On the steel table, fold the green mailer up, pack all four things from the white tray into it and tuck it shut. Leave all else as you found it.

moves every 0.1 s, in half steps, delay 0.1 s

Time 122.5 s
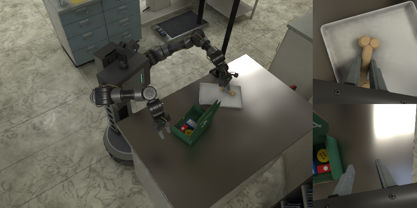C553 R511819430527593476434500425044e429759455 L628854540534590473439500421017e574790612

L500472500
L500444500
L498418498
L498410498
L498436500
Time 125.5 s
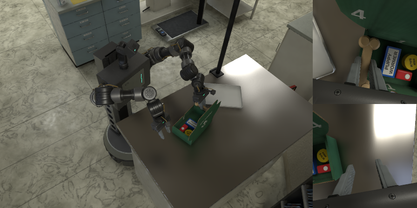C553 R511820430527593476434500425044e429759455 L569830481524595481435501424017e538770555

L483584472
L502594504
L510584515
L505566507
L500552502500500500510
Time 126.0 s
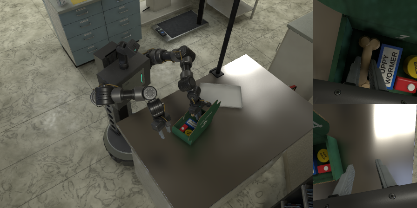C553 R511819431527593476434500425044e429759455 L568849478523595480435501424017e544778553

L496528498
L500510502
hold
hold
hold
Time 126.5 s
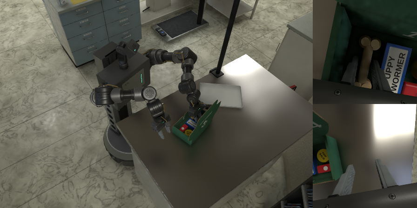C553 R511819430527593476434500425044e429759455 L568854478523595480435501424027e548781553

hold
hold
hold
hold
L502500502
hold
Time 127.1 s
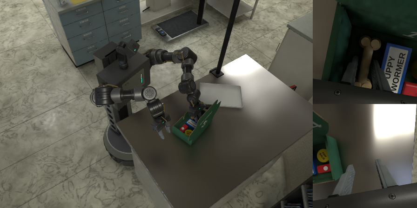C553 R511819430527593476434500425044e429759455 L568854478523595480435501424027e548781553

hold
hold
R517498490498466498500 L498466498
R536494480496432498503 L498428498
R543494473494414499500e511528473 L495398493
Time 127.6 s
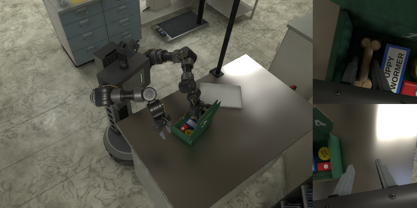C553 R513819429531593480446500416044e429760455 L568850478523595480435500424027e547781553

R543494473494412497504e520528478 L495392493500506500503
R543494473493412493500e524528481 L507404507498528500500
R543492473491414489500e528528485 L523426527496554498508
R546492479486416486500e533530486 L538452548496572496500e541464592
R548492480484416482500e535528490 L545466555493582495504
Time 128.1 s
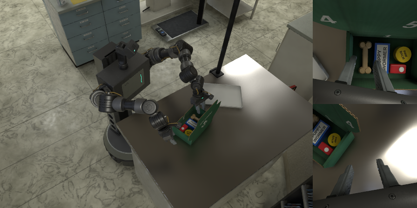C553 R524817422543590503518494402048e434766450 L570827480518595473418500443035e541770558

R544494479486420480500e537530492 L550474550491586493500
R540496481488428479503 L557474542489586491505
R546504501490444483500 L566474531486586487500
R550510518492458487500 L577474525484586484504
R537508522495476493500 L589474518480584482500
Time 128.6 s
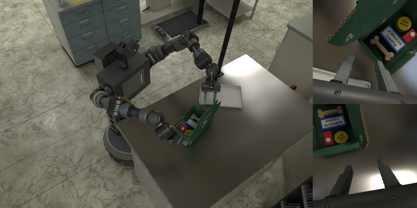C553 R535817419549584522569477431051e445774448 L584820491500590457401507514048e552767578

L588476510478580482500
R500500502 L557486487480566484500
L521498469486548487500
L501502472493526493500
L498502486496510496503
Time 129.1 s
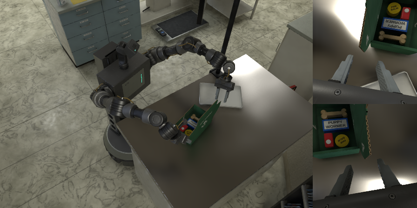C553 R539818422549584524573475437051e448776449 L599817490484584449426524563048e557774575

L500500500498500500500
hold
hold
hold
R500500498
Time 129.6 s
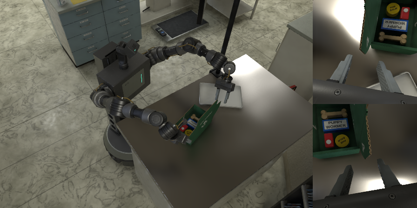C553 R539818422549584524573475437051e448776449 L599817490484584448427525564051e557776574

hold
hold
hold
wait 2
R498500500 L498500498
hold
